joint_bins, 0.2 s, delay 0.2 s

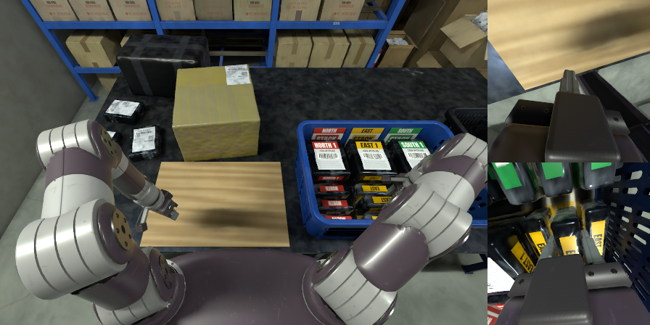R joints 49 55 20 69 0 36 41, 373 -551 138, -1 1 -100, -100 0 1, 48. L joints 24 10 69 89 38 20 -84, 317 249 139, 1 -23 -97, -40 -89 20, 0. Torso joints 821. Base. Head 0 55. Camera 14 -1 906, 57 0 -82, 0 -100 0

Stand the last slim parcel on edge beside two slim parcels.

127 128 128 129 128 128 129 116 128 128 128 128 128 128 128 0 128 128 128 128 128 128
